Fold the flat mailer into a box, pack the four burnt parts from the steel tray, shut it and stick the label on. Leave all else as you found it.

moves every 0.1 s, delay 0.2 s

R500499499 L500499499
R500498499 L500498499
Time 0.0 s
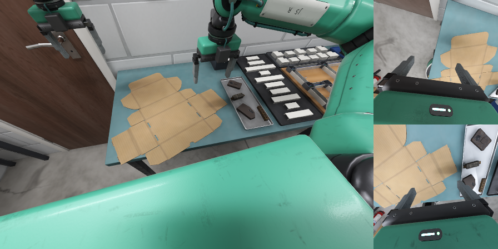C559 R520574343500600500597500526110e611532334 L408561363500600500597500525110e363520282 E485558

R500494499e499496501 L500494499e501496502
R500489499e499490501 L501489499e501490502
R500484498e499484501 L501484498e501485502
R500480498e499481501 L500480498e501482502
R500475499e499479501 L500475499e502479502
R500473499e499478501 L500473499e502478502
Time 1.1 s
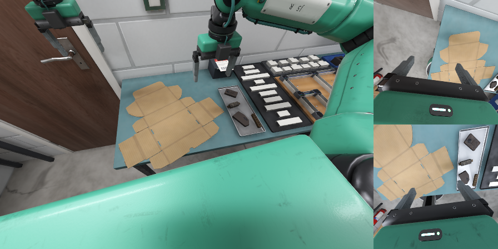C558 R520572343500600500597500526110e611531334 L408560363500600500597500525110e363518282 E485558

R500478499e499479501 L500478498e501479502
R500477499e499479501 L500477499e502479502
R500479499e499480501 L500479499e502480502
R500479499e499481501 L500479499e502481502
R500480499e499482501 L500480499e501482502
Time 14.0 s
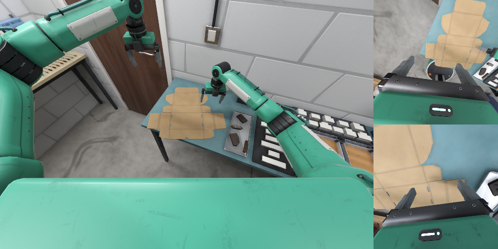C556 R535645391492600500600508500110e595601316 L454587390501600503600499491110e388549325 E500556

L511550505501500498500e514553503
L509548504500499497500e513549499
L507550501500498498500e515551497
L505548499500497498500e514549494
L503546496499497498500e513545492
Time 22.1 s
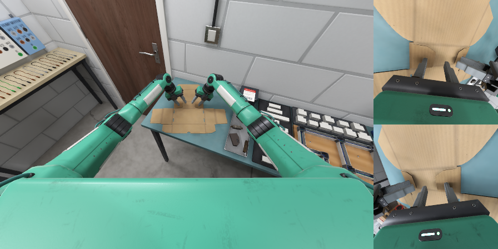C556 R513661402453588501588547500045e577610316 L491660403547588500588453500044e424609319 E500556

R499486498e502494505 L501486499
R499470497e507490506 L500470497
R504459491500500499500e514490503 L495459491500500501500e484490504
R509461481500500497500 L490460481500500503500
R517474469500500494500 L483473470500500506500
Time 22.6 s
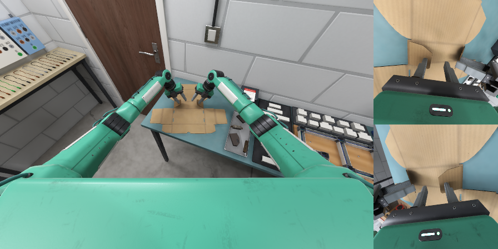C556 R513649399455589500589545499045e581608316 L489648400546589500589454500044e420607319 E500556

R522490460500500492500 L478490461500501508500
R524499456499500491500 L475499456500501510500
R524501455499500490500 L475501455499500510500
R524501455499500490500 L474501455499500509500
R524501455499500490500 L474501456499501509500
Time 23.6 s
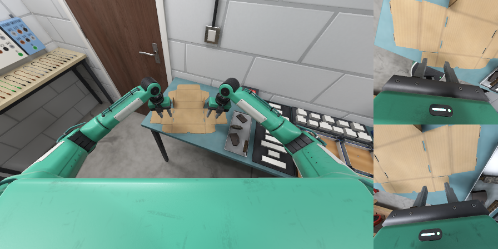C556 R537650357486599501599514499045e613612297 L465648359513599500599487499044e387613302 E500556

R503529495499500496500 L497529494500500504500
R501516499 L499517499
hold
R500499499
hold
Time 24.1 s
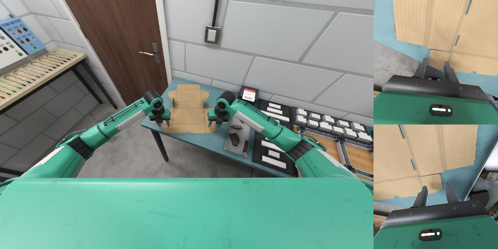C556 R538660354491600500600509499045e613615293 L464659356508600500600492499044e387616298 E500556

hold
R500499499
hold
R499499499 L500500499
hold
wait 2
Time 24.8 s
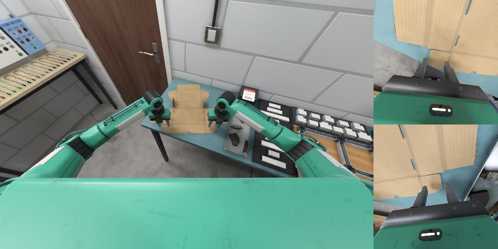C556 R538660354491600500600509498045e613615294 L464659356509600500600491499044e387616298 E500556

R500508498 L500508499
R499517498 L499516498
R499517498 L499517498
R500512499 L500512498
L500506499
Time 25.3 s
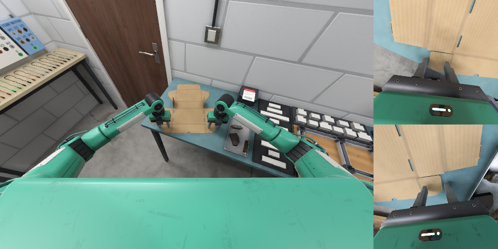C556 R538665354491600500600509498045e612617292 L463664356509600500600491499044e387618297 E500556

R500504499 L500503499
hold
hold
R495502499 L505502499
R491501499 L509501499
R490501499 L510501499
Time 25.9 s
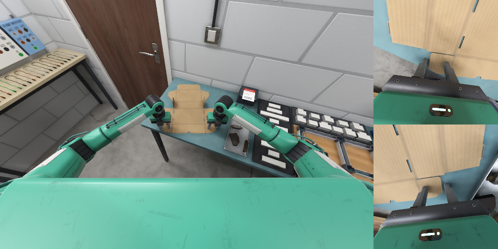C556 R538666354492600500600508498045e612618293 L464665357508600501600492499045e388618298 E500556

R493501499 L507501498
L507500498
hold
hold
R494498499 L506498499
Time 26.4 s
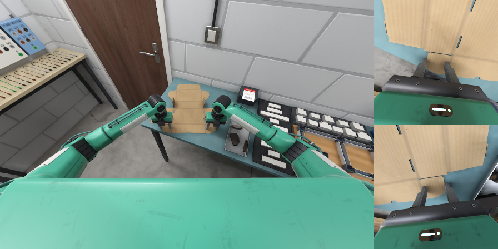C556 R536666354493600500600507498046e610618294 L465665357506600500600494499046e389619298 E500556

R494494499 L506494499
R493489499 L506489499500501497500
R492486498 L507486498
R491486498 L508486497
R491487499 L509488498
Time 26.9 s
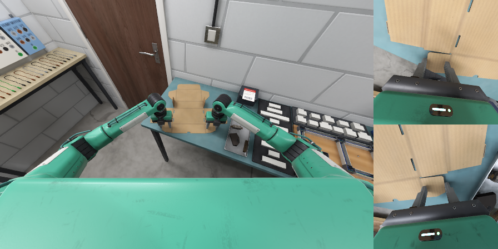C556 R536663354493600500600507498047e610617294 L465662357507600500600493498046e389618299 E500556

R495490499 L505491499
R501496499 L499496499
R506505499500500504500 L494505499500500496500
R508512499501500506500 L492511499500500494500
R506514498501500505500 L494514498500500495500
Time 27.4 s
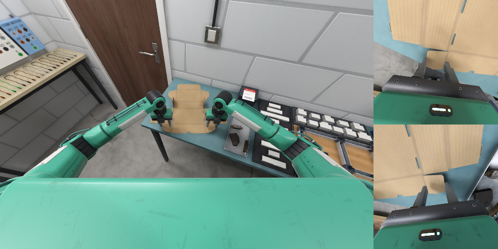C556 R536660354490600500600510499045e611616294 L465659356510600500600490498044e388617298 E500556

R501512498 L499513498
R496507499 L504507499
R492501500 L508500500
R491492500 L509492499
R490485499 L510486499
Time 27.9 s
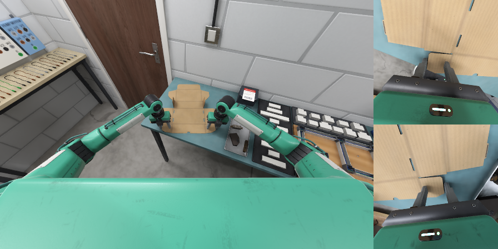C556 R536665354486599500599514498046e612618291 L465664356514599500599486498045e387619296 E500556

R486481499 L514481498
R481481499 L519481498
R475485499500500503500 L525485498500500497500
R472491499500500504500e485502511 L528490499500500495500
R472493499500500507500 L528493499500500493500e512503506
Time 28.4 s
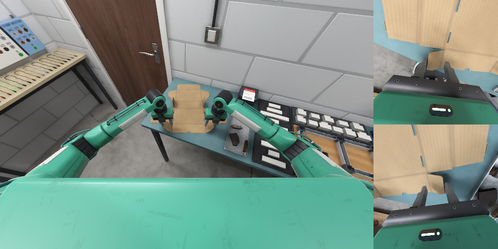C556 R530656354487599500599513498045e608617296 L471656356513599500599487498045e392618301 E500556

R472494499500500511500 L528494499500500489500
R475498499500500514500 L525498498500500486500
R478504499501500516500 L522504498500500484500
R482509499501500517500 L518509499500500483500
R486512499500500516500 L514512499500499485500
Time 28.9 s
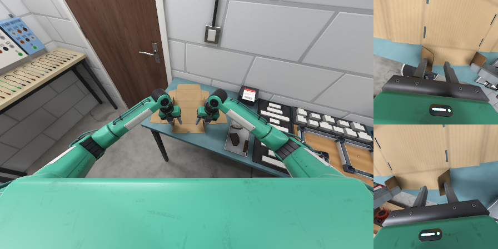C556 R515656354464593501593536499045e604621295 L486655356536593499593464498044e396622299 E500556

R491513499500500509500 L509513499500499491500
R494512499 L506512499
R497507499 L503507499
hold
R499502499500500501500
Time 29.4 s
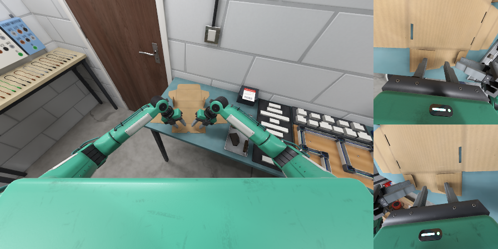C556 R511661354454589501589546499045e603626290 L490660356546589500589454499044e397626294 E500556

L501502498500501499500
hold
hold
R499485499 L501485499
R501468500500500500500 L499468500500500500500
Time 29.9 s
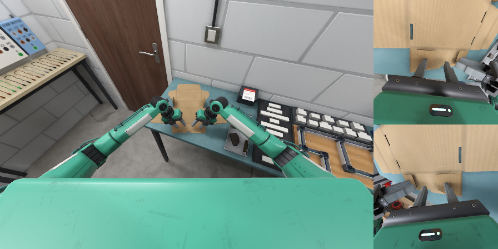C556 R511660354453588500588547499045e603626290 L490660356547588499588453498044e397626294 E500556

R510458506500500497500 L490459506500500503500
R521461511500500494525 L479462511500500506525
R534476518500500492500 L467476519500500508500
R543492522500500490500 L458492524500500510500
R546500525500500489500 L454499526500500511500
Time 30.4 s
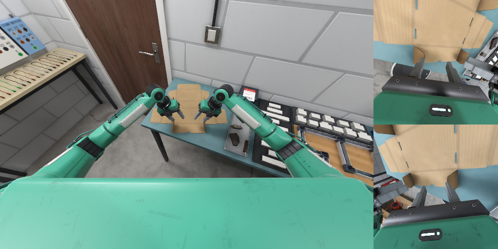C556 R523644360462593501593538499070e607618297 L479643363538593500592462498069e393618301 E500556

R546500525500500489500 L454500526500500511500
R547501524500500488500 L454501526500500512500
R546503524500500488500 L455504525500500512500
R540514521500500489500 L461515522501500512500
R531527516500500489500 L469527517501500511500
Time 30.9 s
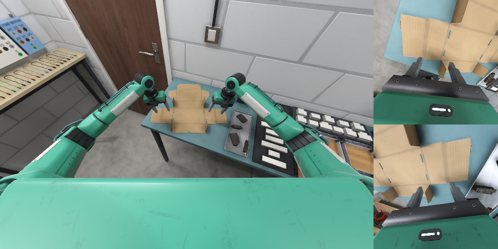C556 R548646374482598500598518498070e613608301 L454645377518598499598482499069e388609306 E500556

R517532508500500492500 L483532509500501508500
R506529502500500495500e494503501 L494529502500500505500
R501518499 L499517498
R500505499501500499500 L500505498501500501500
hold
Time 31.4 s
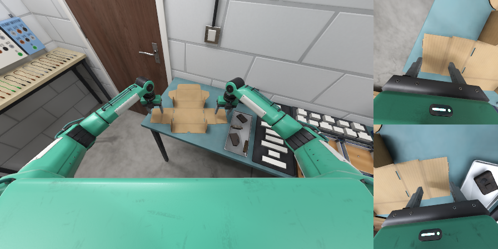C556 R554660377493600499600507499070e612609301 L448659381507600499600493499069e389610306 E500556

hold
R500506499 L500506499
R501512499 L499512500
R503512499 L496512499
R505508499 L494508499
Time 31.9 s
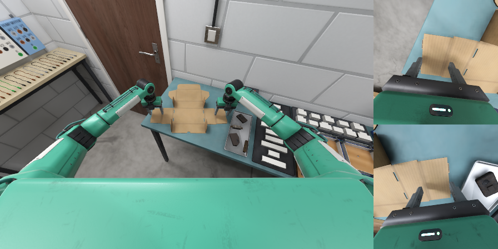C556 R554662377493600500600507499070e611610301 L448662381507600500600493498069e390611305 E500556

R504507498 L495506499
R501506498 L499505499
R497503499 L504503499
R493501500 L508502499
R491501500 L509502499
